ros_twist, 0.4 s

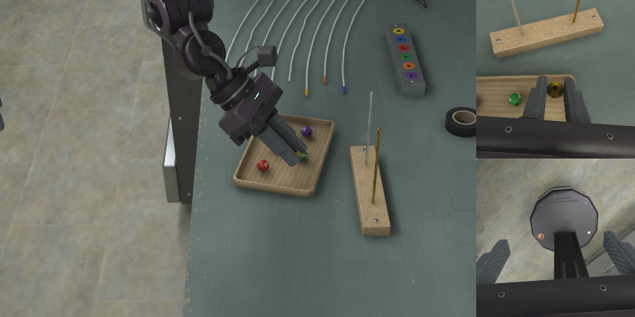R 304 42 310, 0 0 -100, 0 -100 0, 110. L 418 504 64, 67 24 -70, 32 -95 -2, 19. Camera 994 -236 817, -53 57 -63, 75 66 -4

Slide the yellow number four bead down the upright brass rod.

right_twist: {linear: {x: 0.000, y: 0.000, z: 0.000}, angular: {x: 0.00, y: 0.00, z: 0.00}}
right_gripper: {position: 0.110}
left_twist: {linear: {x: 0.120, y: 0.002, z: 0.162}, angular: {x: 0.11, y: 0.04, z: -0.10}}
left_gripper: {position: 0.000}
